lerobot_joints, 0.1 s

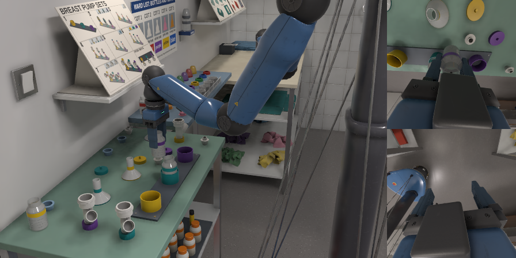R joints 68 28 81 0 -109 -68, 276 -690 956, 0 0 -100, 0 -100 0, 94. L joints -23 23 86 0 -109 16, 528 24 941, 0 1 -100, -13 -99 -1, 47. Torso joints 753. Base. Camera 44 1126 1485, 28 -88 -39, -95 -30 -2
{"right_j1.pos": 67.6, "right_j2.pos": 27.6, "right_j3.pos": 81.0, "right_j4.pos": 0.0, "right_j5.pos": -108.6, "right_j6.pos": -67.6, "right_grip.pos": 100, "left_j1.pos": -23.3, "left_j2.pos": 22.8, "left_j3.pos": 86.0, "left_j4.pos": -0.5, "left_j5.pos": -108.9, "left_j6.pos": 15.7, "left_grip.pos": 50, "t1.pos": 753.4, "forward.pos": 0.0, "left.pos": 0.0, "turn_left.pos": 0.0}

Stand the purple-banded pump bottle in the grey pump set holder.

{"right_j1.pos": 67.6, "right_j2.pos": 27.6, "right_j3.pos": 81.0, "right_j4.pos": 0.0, "right_j5.pos": -108.6, "right_j6.pos": -67.6, "right_grip.pos": 100, "left_j1.pos": -29.3, "left_j2.pos": 23.0, "left_j3.pos": 86.5, "left_j4.pos": -0.2, "left_j5.pos": -109.6, "left_j6.pos": 21.8, "left_grip.pos": 44, "t1.pos": 753.4, "forward.pos": -0.1, "left.pos": 0.2, "turn_left.pos": 0.0}
